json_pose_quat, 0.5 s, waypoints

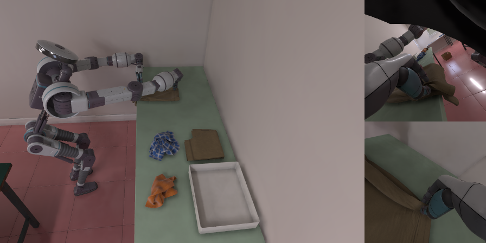R 1026 56 40, 0 0 -100, 51 86 0, 5, tips 22 46 153, 30 71 154, 6 71 154. L 755 270 39, -13 -45 -88, 24 85 -47, 14, tips 21 -40 154, 30 -75 155, 6 -75 155. Base. Camera 137 -1584 1371, 38 62 -69, 88 -47 6
{"right": {"position": [1.026, 0.056, 0.040], "rotation": [0.001, 0.266, 0.964, 0.002], "gripper": 0.005, "thumb": [0.022, 0.046, 0.153], "index": [0.030, 0.071, 0.154], "middle": [0.006, 0.071, 0.154]}, "left": {"position": [0.755, 0.270, 0.039], "rotation": [0.033, -0.131, -0.961, 0.239], "gripper": 0.014, "thumb": [0.021, -0.040, 0.154], "index": [0.030, -0.075, 0.155], "middle": [0.006, -0.075, 0.155]}, "base": [0.000, 0.000, 0.000]}

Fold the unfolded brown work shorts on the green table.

{"right": {"rotation": [-0.002, 0.266, 0.964, 0.003], "gripper": 0.031, "thumb": [0.022, 0.032, 0.153], "index": [0.030, 0.084, 0.154], "middle": [0.006, 0.084, 0.154]}, "left": {"position": [0.755, 0.269, 0.039], "gripper": 0.025, "thumb": [0.021, -0.035, 0.154], "index": [0.030, -0.080, 0.155], "middle": [0.006, -0.080, 0.155]}}
